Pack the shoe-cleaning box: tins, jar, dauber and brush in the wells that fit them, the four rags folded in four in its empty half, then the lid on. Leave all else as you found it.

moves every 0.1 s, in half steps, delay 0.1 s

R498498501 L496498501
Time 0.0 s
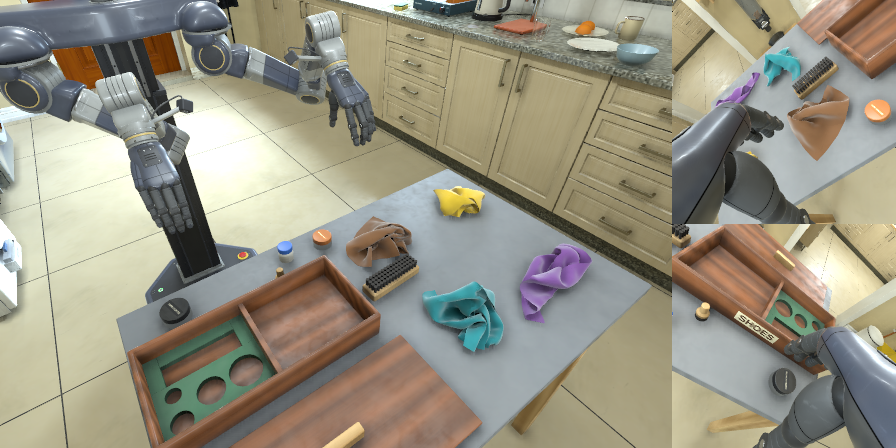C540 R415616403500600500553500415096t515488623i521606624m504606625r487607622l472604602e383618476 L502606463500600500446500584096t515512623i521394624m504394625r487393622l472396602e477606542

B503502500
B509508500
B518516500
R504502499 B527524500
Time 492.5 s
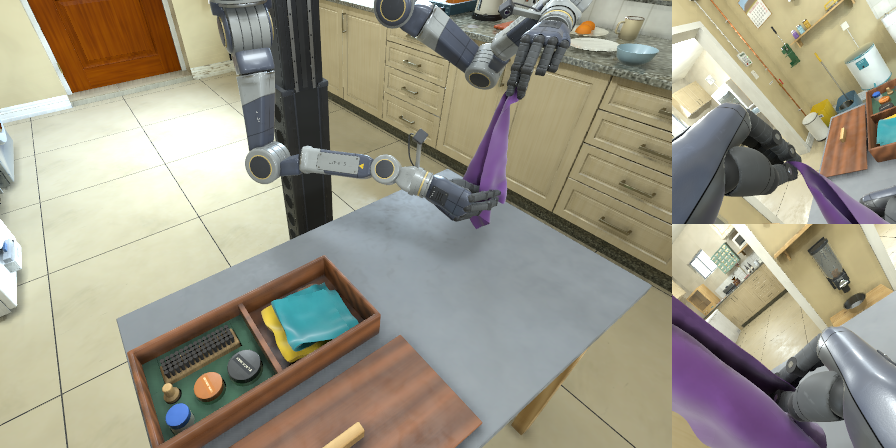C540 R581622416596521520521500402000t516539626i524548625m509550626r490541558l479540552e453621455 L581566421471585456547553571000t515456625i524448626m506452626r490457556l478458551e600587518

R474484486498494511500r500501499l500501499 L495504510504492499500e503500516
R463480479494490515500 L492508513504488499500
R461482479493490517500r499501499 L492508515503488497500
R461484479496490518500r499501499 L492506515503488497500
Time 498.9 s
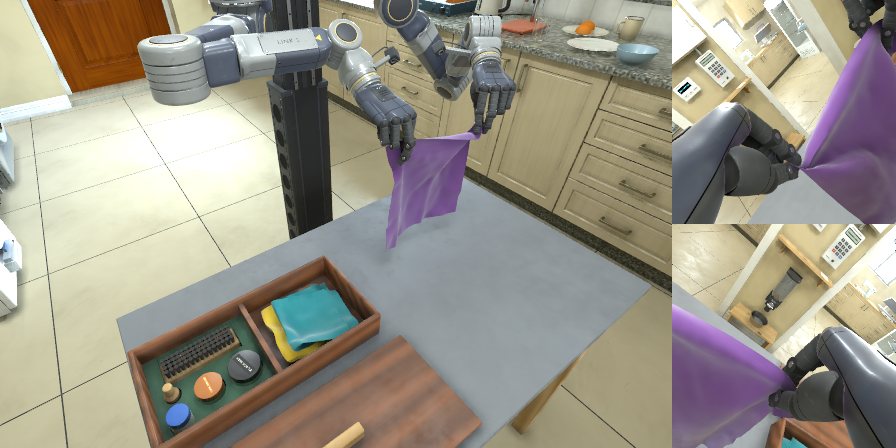C540 R529592407516596479558474423000t515540626i524548625m509551627r490543556l478542551e435547402 L576593437496591459505541591000t516456625i525447626m505455624r490457556l478458551e586605542

R524504458503500501500e508502499 L527508461490516501500
R525504460503500501500e510502499 L527508461489516499500
R525502460503500501500 L526508459491516499500
R525502460503500501500 L527506461490516501500
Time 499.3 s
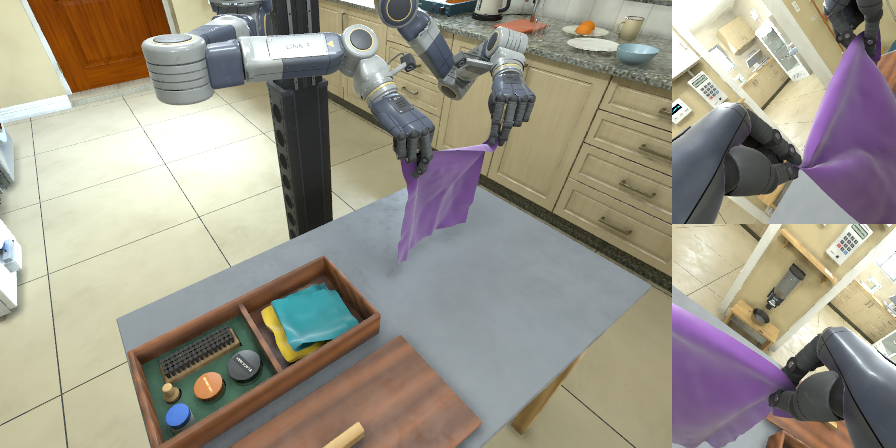C540 R535593398514597481559477423000t515540626i524548625m509551627r490543556l478542551e437546402 L582595427490588454516547587000t516456625i525447626m505455625r490457556l478458551e588603539

R523502463503500501500 L524506464490516501500
R520504466503500501500 L521508468490514501500
R516504471e515496499 L516508473492510501500
R512504479501500502500e512496498 L513506481496508501500e507490483
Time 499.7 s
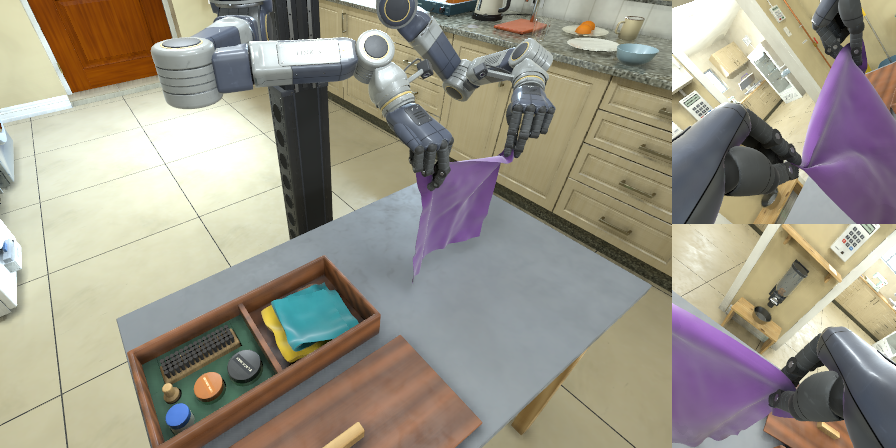C540 R541595389513598484559479422000t515540626i524548625m509551627r490543556l478542551e441547401 L588597418483584449526554580000t516456625i525447626m505455625r490457556l478458551e591602532

R509504484 L510506486496506501500e506488485
R506504487502500499500 L509506489496506499500
R505506490503500501500 L507508489496506501500
R506506487 L507506489496504501500
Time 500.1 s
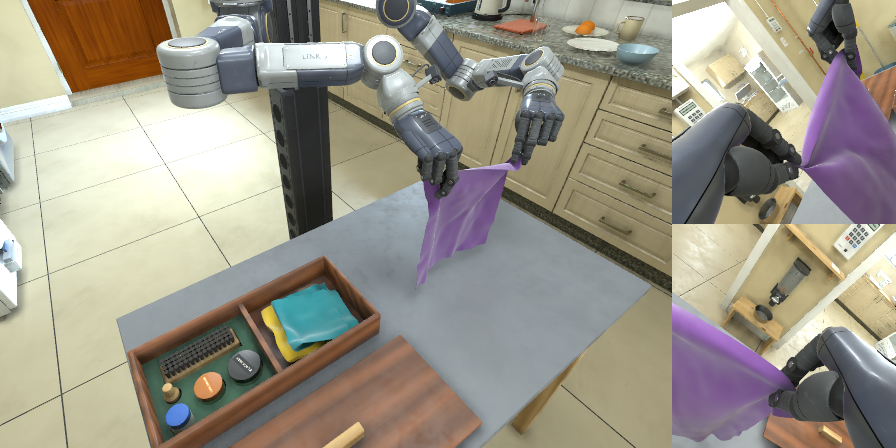C540 R543596385511598485560481422000t515540626i524548625m509551627r490543556l478542551e443548401 L590599415480583448529556577000t516456625i525447626m505455625r490457556l478458551e592600529

R506506487 L507506489498504501500
R505504490502500499500 L505504490498506501500
R503502495 L503502495
R500500500500500500500
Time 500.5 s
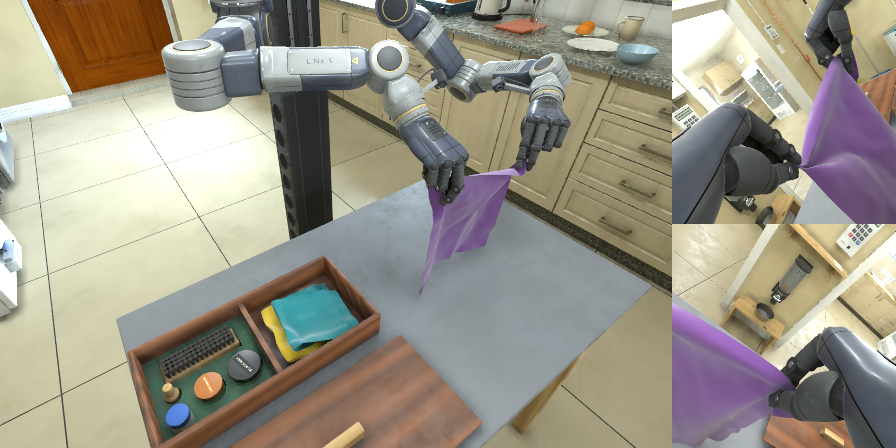C540 R544597383511598486560482422000t515540626i524548625m509551627r490543556l478542551e444549401 L591600412478582447532557576000t516456625i525447626m505455624r490457556l478458551e592600527

hold
hold
hold
hold
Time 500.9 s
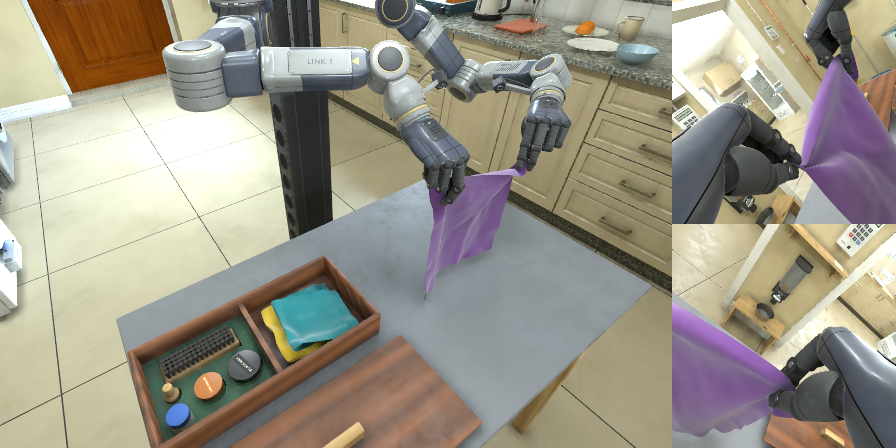C540 R545597383511598486560482422000t515540626i524548625m509551627r490543556l478542551e444549401 L591600412478582447532557576000t516456625i525447626m505455624r490457556l478458551e592600527

hold
hold
hold
hold
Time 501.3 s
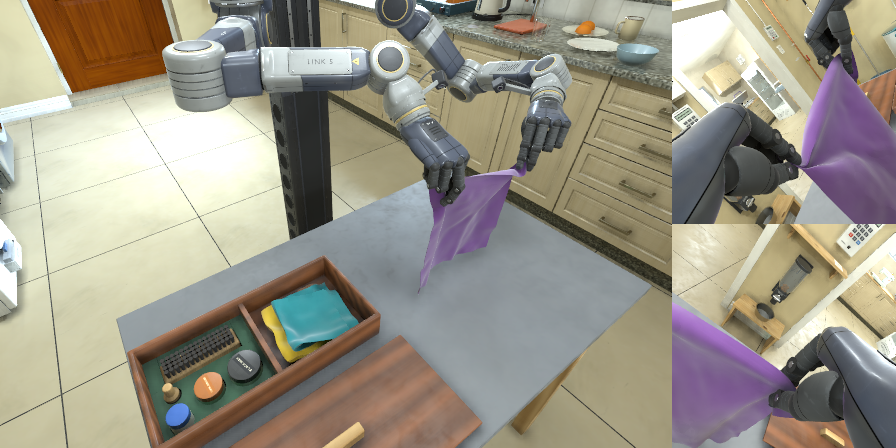C540 R545597383511598486560482422000t515540626i524548625m509551627r490543556l478542551e444549401 L591600412478582447531557576000t516456625i525447626m505455624r490457556l478458551e592600527

hold
hold
hold
hold
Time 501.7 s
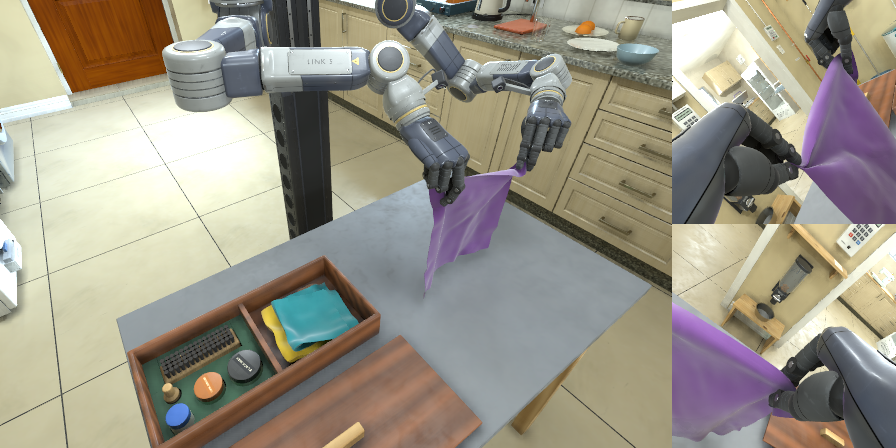C540 R545597383511598486560482422000t515540626i524548625m509551627r490543556l478542551e444549401 L591600412478582447532557576000t516456625i525447626m505455624r490457556l478458551e592600527

hold
hold
hold
hold
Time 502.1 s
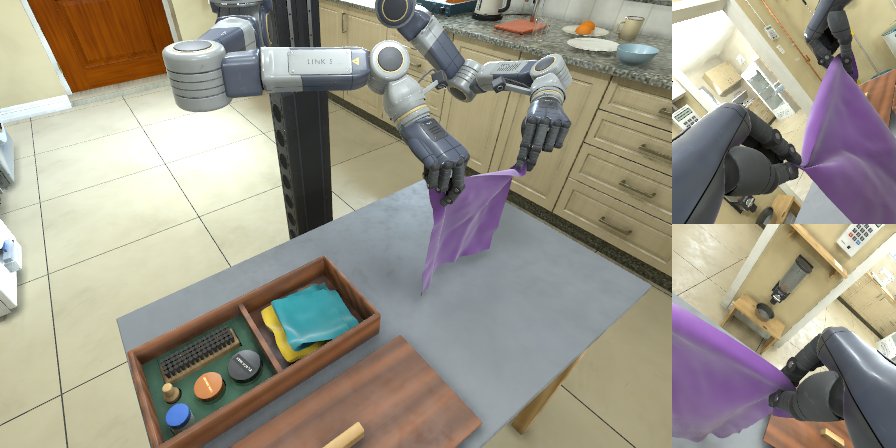C540 R545597383511598486560482422000t515540626i524548625m509551627r490543556l478542551e444549401 L591600412478582447532557576000t516456625i525447626m505455624r490457556l478458551e592600527

hold
hold
hold
hold
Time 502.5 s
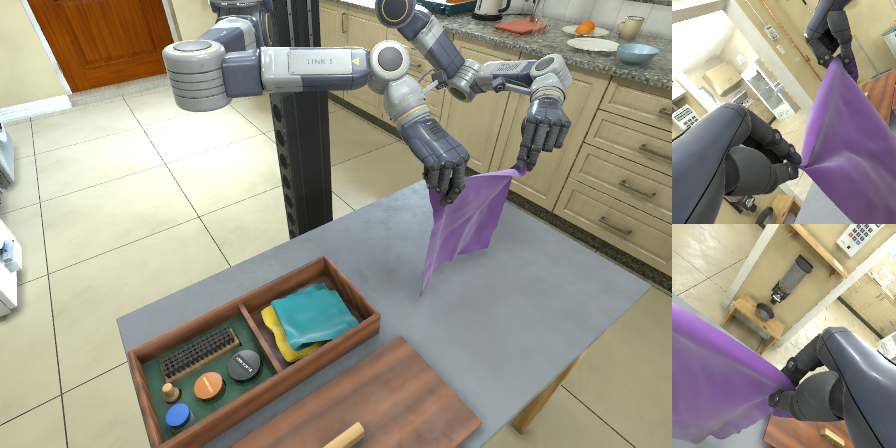C540 R545597383511598486560482422000t515540626i524548625m509551627r490543556l478542551e444549401 L591600412478582447532557576000t516456625i525447627m505455624r490457556l478458551e592600527

hold
hold
hold
R497506503 L497506503
R495512504 L497514503
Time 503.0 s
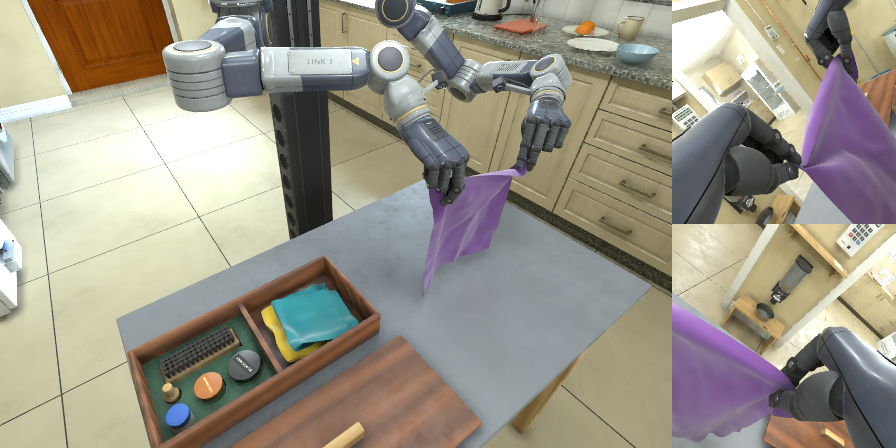C540 R545597383511598486560482422000t515540626i524548625m509551627r490543556l478542551e444549401 L591600412478582447532557576000t516456625i525447627m505455624r490457556l478458551e592600527

R496516506 L497518505
R496516506 L496518506
R496516508e500506500 L494518506
R494520508e500502500 L494520508
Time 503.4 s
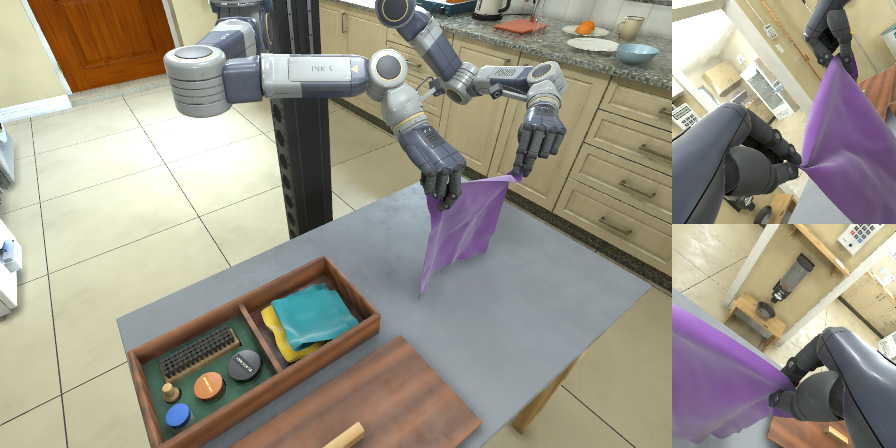C540 R544602384511598486560482422000t515540626i524548625m509551627r490543556l478542551e444551401 L591605413478582447532557576000t516456625i525447626m505455624r490457556l478458551e589602528

R492524513e498512501 L492524513
R487528517e496518501 L489528516
R484532522 L486532522
R482534529 L485534524
